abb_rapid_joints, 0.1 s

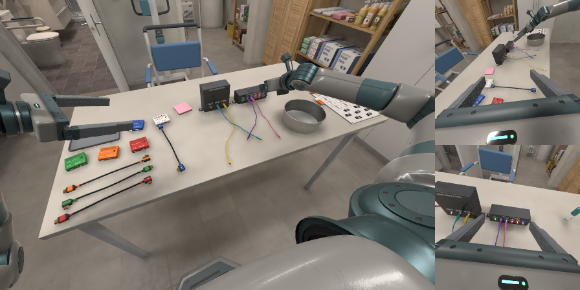R joints 60 78 -65 106 -134 44 48, 707 -541 128, 81 -5 -59, -6 -100 0, 128. L joints 45 25 -15 123 -104 87 -10, 590 64 259, 35 -82 -45, -93 -36 -6, 128. Torso joints 683. Base. Camera 126 -35 556, 60 -28 -75, -42 -91 0
T_ROB_R: MoveAbsJ [60.5,77.9,-65.5,106.3,-133.9,43.5,47.7], vmax, fine, tool0;
T_ROB_R: g_MoveTo 128.0;
T_ROB_L: MoveAbsJ [45.2,24.8,-14.6,123.1,-103.7,87.0,-9.5], vmax, fine, tool0;
T_ROB_L: g_MoveTo 128.0;
Set_torso [683.0];
Set_base [0.0,0.0,0.0];

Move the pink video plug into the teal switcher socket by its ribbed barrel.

Stop;
